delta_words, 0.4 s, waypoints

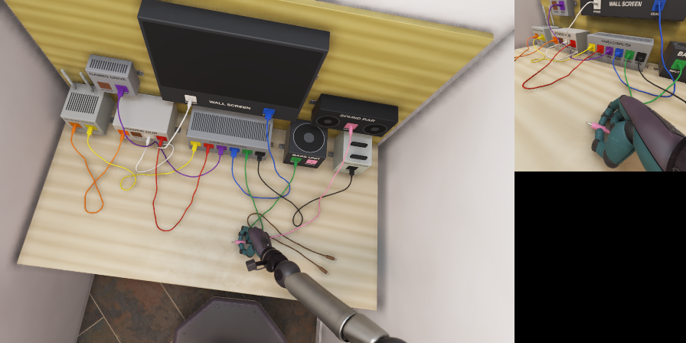R 64 1155 134, -54 84 -2, -4 0 100, 0, tips 18 36 106, 19 56 108, 7 45 63, -10 42 56, -22 42 51. Base. Camera 1158, 10 94 32, 99 -11 0

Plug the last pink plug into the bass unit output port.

R right 4 up 71 away 3 tipnear 1 cw 7t500509496i502490495m500500499r500500500l500500500 B500500500
